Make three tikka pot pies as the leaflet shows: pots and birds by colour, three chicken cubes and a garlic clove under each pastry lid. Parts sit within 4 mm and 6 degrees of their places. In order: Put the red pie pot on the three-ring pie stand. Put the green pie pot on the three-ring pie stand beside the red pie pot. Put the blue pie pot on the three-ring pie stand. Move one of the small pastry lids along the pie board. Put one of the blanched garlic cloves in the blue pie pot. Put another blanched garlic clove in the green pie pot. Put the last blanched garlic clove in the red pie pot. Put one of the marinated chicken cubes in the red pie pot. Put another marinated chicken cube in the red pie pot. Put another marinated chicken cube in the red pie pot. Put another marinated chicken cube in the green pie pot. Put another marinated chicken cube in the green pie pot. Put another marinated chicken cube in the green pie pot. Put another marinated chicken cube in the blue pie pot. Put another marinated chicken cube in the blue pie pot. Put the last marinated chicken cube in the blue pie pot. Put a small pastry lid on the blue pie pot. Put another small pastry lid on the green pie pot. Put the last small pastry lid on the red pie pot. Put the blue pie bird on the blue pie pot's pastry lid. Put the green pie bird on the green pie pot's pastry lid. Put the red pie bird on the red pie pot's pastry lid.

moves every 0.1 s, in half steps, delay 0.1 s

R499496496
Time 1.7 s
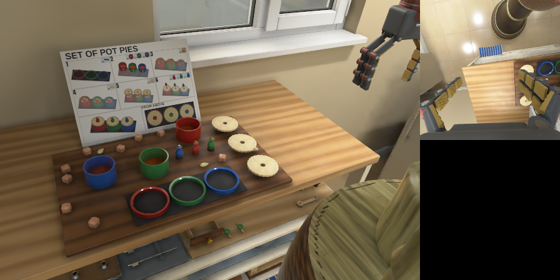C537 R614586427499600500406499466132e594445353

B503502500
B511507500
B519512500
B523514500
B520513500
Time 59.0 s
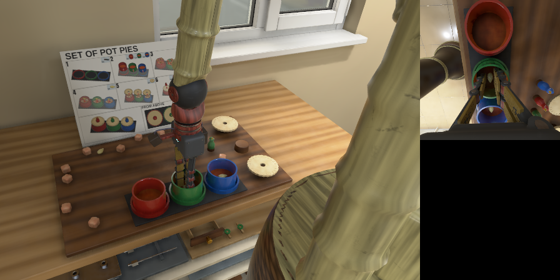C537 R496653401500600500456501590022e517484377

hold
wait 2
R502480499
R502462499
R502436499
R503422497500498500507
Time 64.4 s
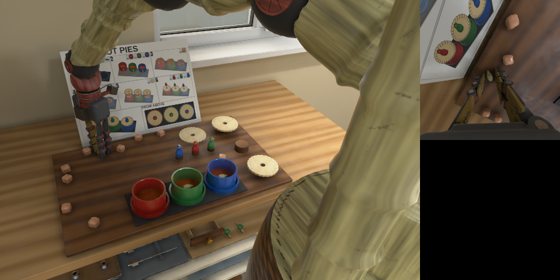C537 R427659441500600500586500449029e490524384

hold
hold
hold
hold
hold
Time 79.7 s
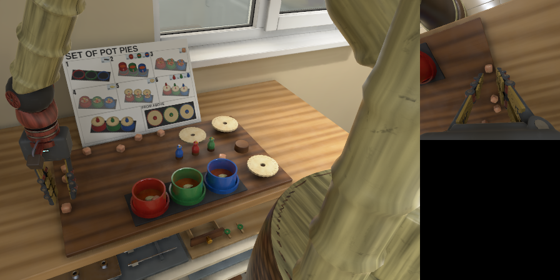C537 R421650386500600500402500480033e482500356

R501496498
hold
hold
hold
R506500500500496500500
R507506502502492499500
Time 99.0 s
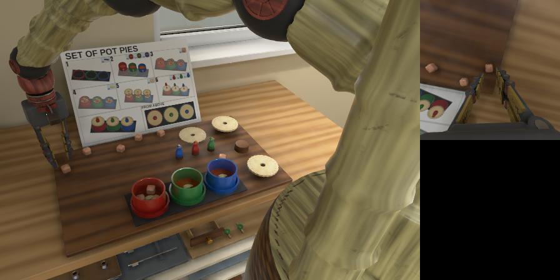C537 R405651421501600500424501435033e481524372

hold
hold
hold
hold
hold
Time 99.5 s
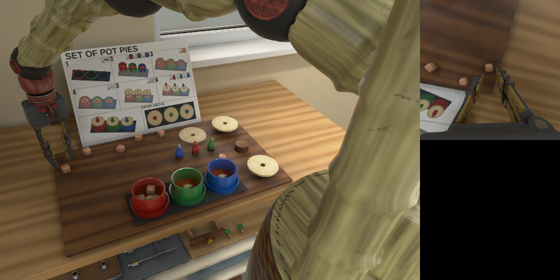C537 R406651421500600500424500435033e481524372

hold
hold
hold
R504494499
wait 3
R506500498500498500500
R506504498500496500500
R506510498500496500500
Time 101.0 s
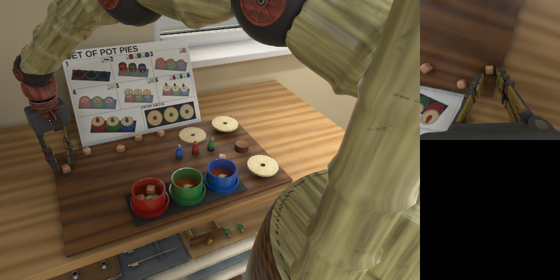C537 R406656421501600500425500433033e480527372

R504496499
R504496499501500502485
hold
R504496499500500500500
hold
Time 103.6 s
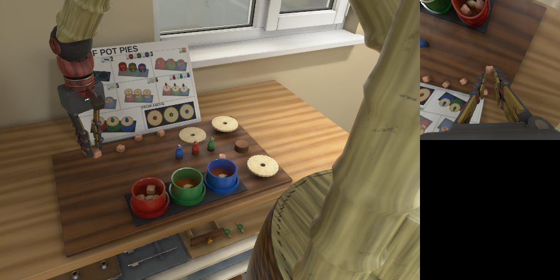C537 R436635414499600500430500428020e495493369

R617494471499494496500
R617496471499492496500
R617496471499492498500
R618496470499492498500
R617496471499492498500
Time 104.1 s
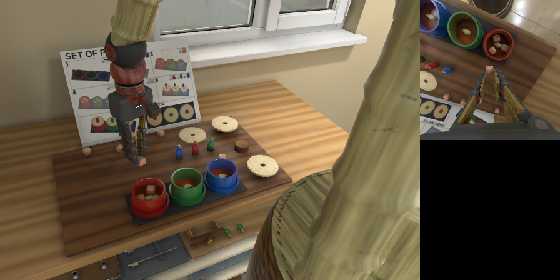C537 R466634407499600501435500424020e509479367

R615498472499492498500
R611502473499494498500
R601508476499494498500
R576514481499494498500
R548516487
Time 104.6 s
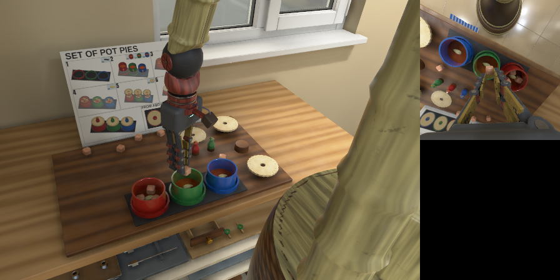C537 R495636401499600500441500420020e523471367

R523510493
hold
R502496499
hold
hold
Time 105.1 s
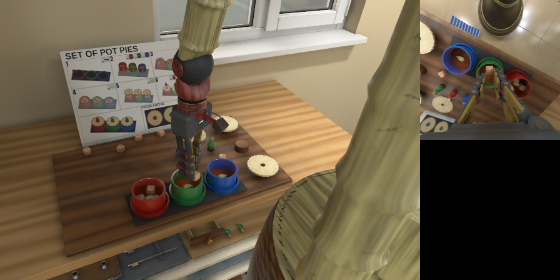C537 R499638400500600500441500419020e525472368

R504496499
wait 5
R502498499
hold
hold
hold
R502502501
R501508504
R501514504
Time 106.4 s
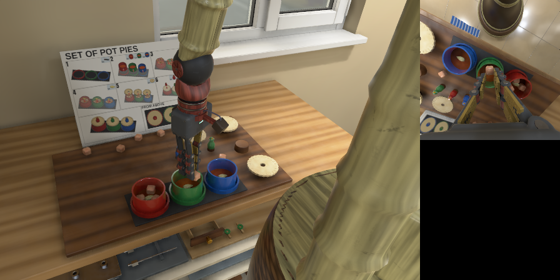C537 R499638400500600500441500419020e525472368

R502518499
R504522499
R504526499
R502528499
R501526498
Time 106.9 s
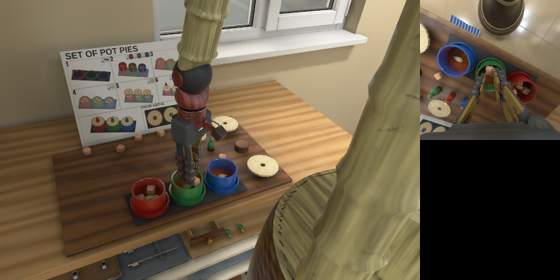C537 R498645401500600500441500419020e523477371

R503522497
R502516499
R504508499
R502502499500498500504
hold
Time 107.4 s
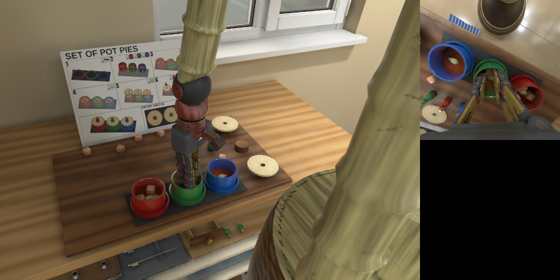C537 R498651401500600500441500419020e521482374

hold
hold
hold
hold
hold
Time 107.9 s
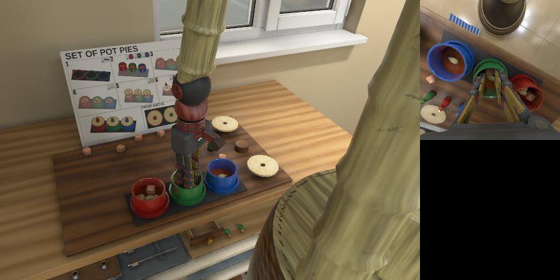C537 R498651401501600500442500419024e520482374

R503482497
R503466497
R504448499
R502438499500502500509
R493442504500508500500
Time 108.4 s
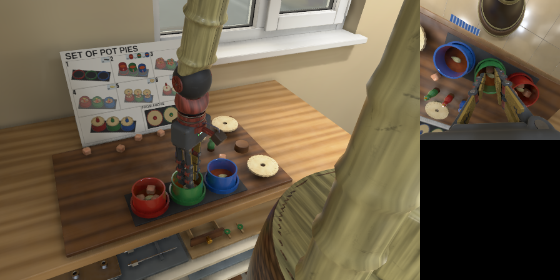C537 R498645401500600500442501419024e522477371

R478454511500514500500
R453468525498530501500
R429478540498544501500
R411488550500556500500
R405494552500560500500
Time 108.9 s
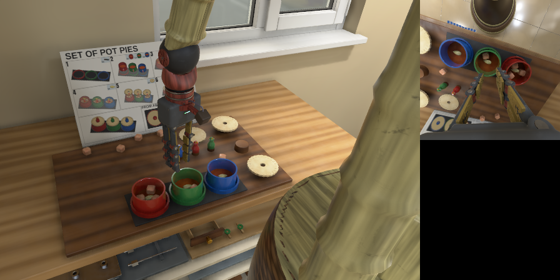C537 R489634406500600500426500433033e522472368

R402496550501562502500
R402494550501564502500
R402496550501564502500
R403498552503562503500
R403506552503562503500
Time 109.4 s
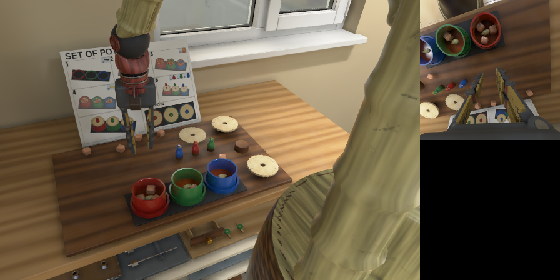C537 R462634420501600499401501484033e509483373

R403514552501562502500
R404528554501564502500
R403538552503562503500
R410548548503558503500
R419552543503552503500
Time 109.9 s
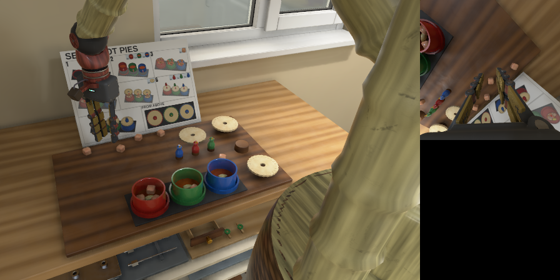C537 R435640434501600499409502541033e496504379

R441544533503540503500
R462528520503526503500
R482512510501514504500
hold
hold
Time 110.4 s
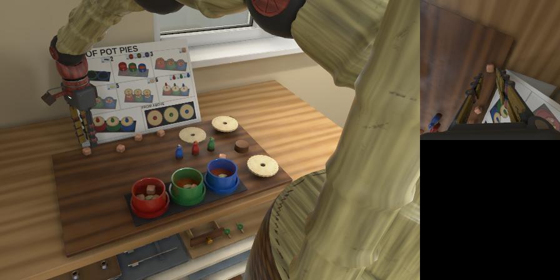C537 R419651442501600499426501568033e489526383

hold
hold
hold
hold
hold
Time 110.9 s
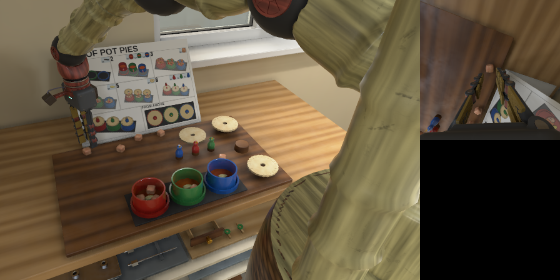C537 R419651442500600500427500568033e489526383

hold
hold
hold
R504494499
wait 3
R505498496500508500500
R507504496500514500500
R505510496500512500500
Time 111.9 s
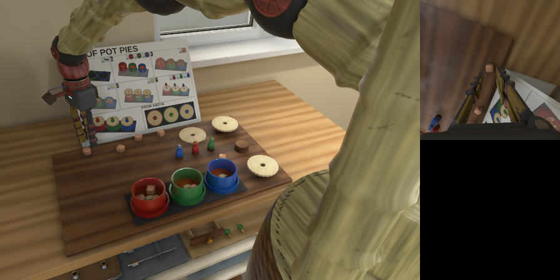C537 R420651442500600500428500569033e489526383

R504514499
R504514499
R503514497
R503506497
R503500497
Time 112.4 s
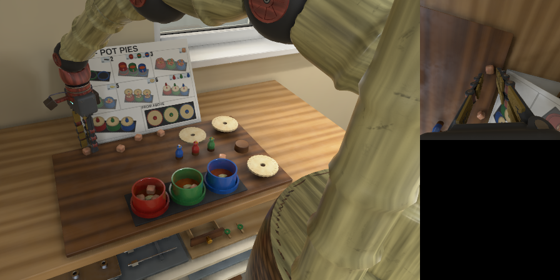C537 R420655442501600499432501573033e488529383

hold
R504496499501500502484
hold
hold
hold
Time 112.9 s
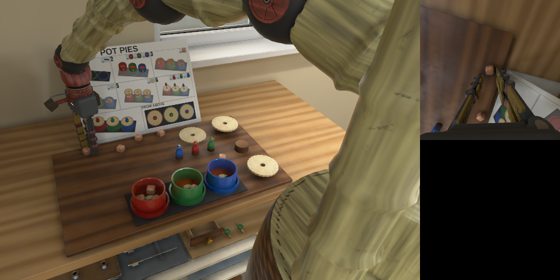C537 R420656442500600500432500573033e489529383

hold
hold
hold
hold
hold
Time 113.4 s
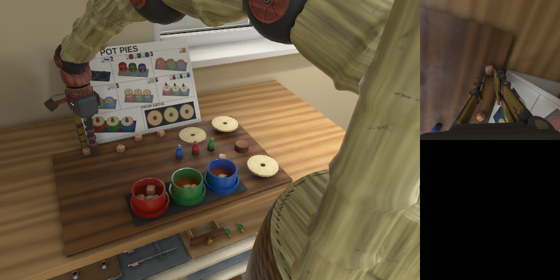C537 R420656442500600500432500573020e489529383

hold
R503480497
R507460496
R523436487502502499500
R546426473500506500500
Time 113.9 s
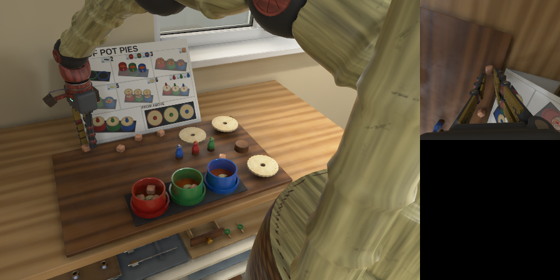C537 R421651441500600500432500573020e489526383

R568428461500508500500
R585440451499512498500
R598456443498514499500
R603466441498514499500
R607478440498514499500
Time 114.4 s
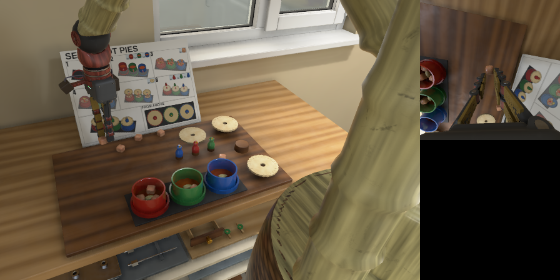C537 R441636430499600501439499579020e499498377

R607488438499514498500
R608496436499514498500
R609498438498516499500
R607496440498516499500
R607498438498514499500
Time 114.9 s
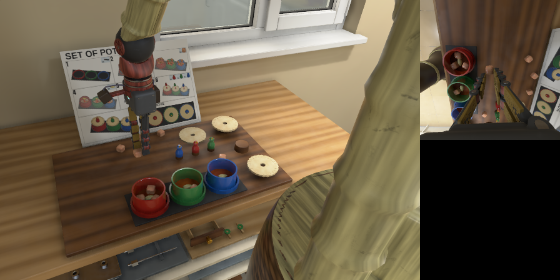C537 R469634414499600501451499587020e512480371

R603502440499514498500
R598506443499514498500
R575510456499510498500
R550516472498506499500
R525512486
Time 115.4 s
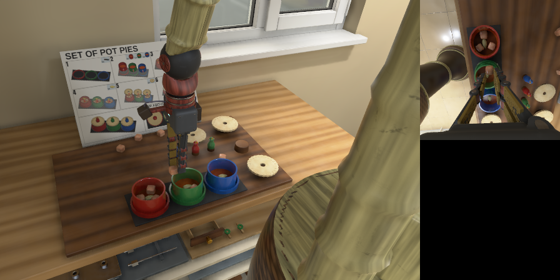C537 R492636401499600501461499592020e523472367

R511504495499502498500
hold
hold
hold
hold
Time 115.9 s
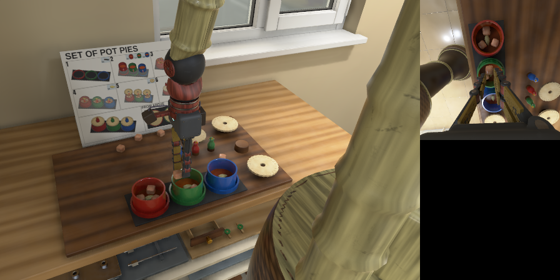C537 R494638400500600500462500592020e523473367

hold
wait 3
R502498499
hold
hold
hold
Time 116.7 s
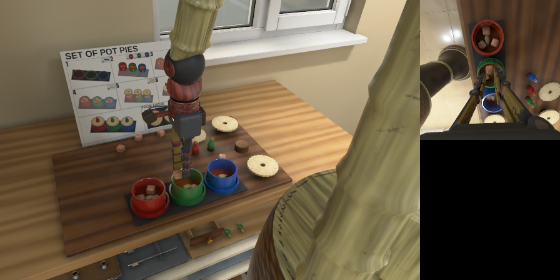C537 R494638400500600500462500592020e523473367

R502508499
R504518499
R504528499
R502530499
R501532498
R501528498
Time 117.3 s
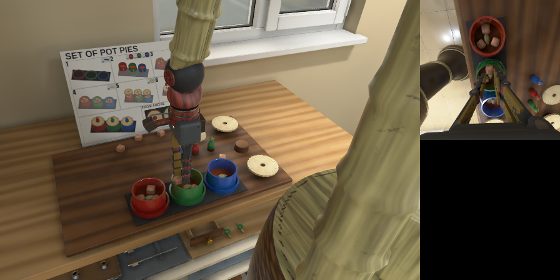C537 R494644400500600500462500592020e521478370

R502524499
R502516499
R504510499
R504504499500500500504
hold
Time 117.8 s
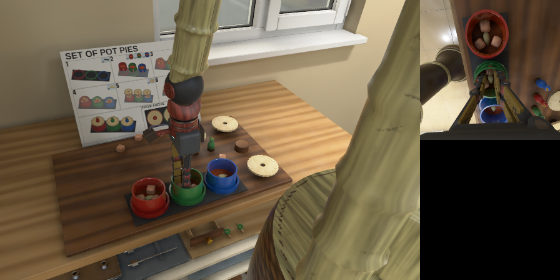C537 R494651400500600500462500592020e519483372

hold
hold
hold
hold
R501482498
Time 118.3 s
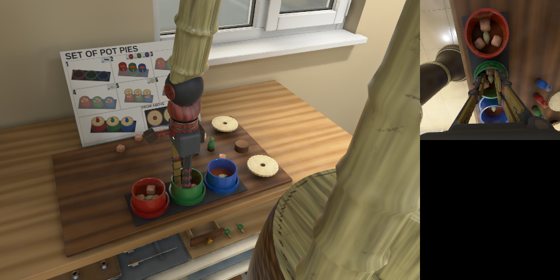C537 R494651400500600500462500592024e519483373

R501466498
R502446499
R502438499500498500510
R495440506499496502500
R486452515497492505500
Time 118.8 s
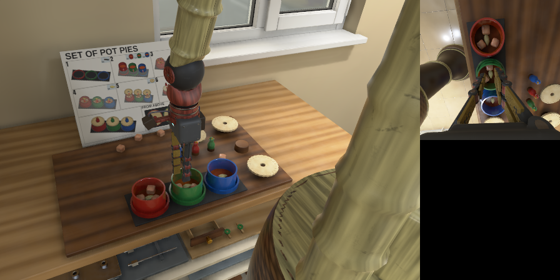C537 R494640400500600500461500592024e522475369

R462464534494484508500
R441474553493476512500
R426486566490470516500
R420494572489466518500
R418498573487466519500
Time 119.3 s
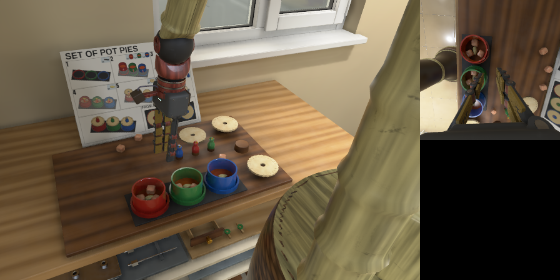C537 R480633413491599493443501582034e523475372

R417498571487466519500
R419506571486466517500
R421514572484466515500
R426526566486468515500
R433532560487472512500
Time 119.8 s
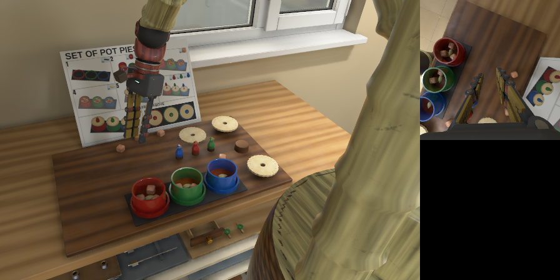C537 R457636432482595474420501560034e516493387

R442538549488476510500
R449546545488478510500
R462550532492484509500
R481540518495492506500
R494522506
